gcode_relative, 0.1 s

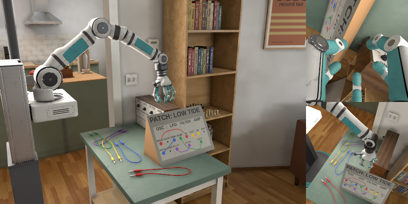R 718 -19 325, 7 -8 -99, 40 91 -5, 62, tips 0 -38 147, 37 -12 147, 23 32 147, -23 32 147, -38 -12 147. Base. Camera -113 -1311 735, 48 83 -27, 86 -50 -1

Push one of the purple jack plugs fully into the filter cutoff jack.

G91 G1 X-4.3 Y9.8 Z-2.2 A1.1 B-0.8 C-3.8 S41.9
M100 (thumb) 0.0 3.4 0.0
M100 (index) -2.3 0.8 0.0
M100 (middle) -2.0 -3.8 0.0
M100 (ring) 2.0 -2.8 0.0
M100 (little) 3.3 1.2 0.1
